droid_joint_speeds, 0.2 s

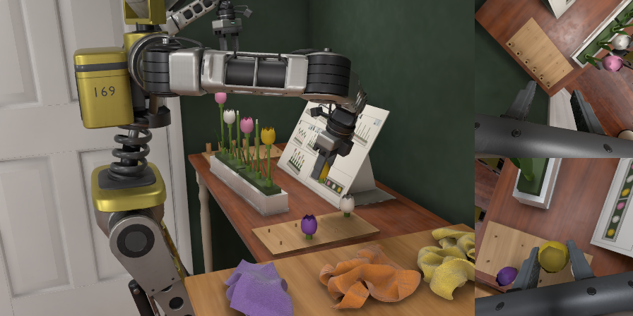R joints 87 33 -107 86 -68 65 -78, 443 -96 135, -21 31 -93, 83 55 0, 38. L joints 109 80 -82 86 -84 114 -45, 381 488 393, 5 -7 -100, -81 -59 0, 52. Torso joints 447. Base. Camera -81 -1122 546, 27 91 -31, 96 -29 -4

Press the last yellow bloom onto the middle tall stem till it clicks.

[0.15, -0.47, 0.13, 0.04, 0.01, 0.04, 0.55, 0.74, 0.00, 0.00, 0.00, 0.00, 0.00, 0.00, 0.00, 0.52, 0.000, 0.000, 0.000, 0.00]
